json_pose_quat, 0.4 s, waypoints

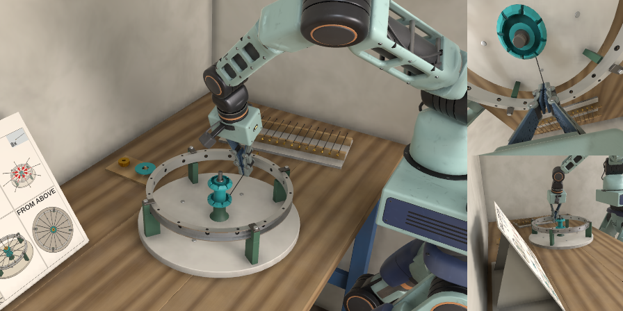R 440 36 86, 0 -36 -93, 100 0 0, 0. Base. Camera -59 972 752, 42 -75 -51, -86 -51 3
{"arm": {"position": [0.440, 0.036, 0.086], "rotation": [0.130, 0.695, 0.696, -0.127], "gripper": 0.000}, "base": [0.000, 0.000, 0.000]}

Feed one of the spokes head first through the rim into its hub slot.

{"arm": {"position": [0.440, 0.038, 0.094], "rotation": [0.045, 0.705, 0.706, -0.042]}}
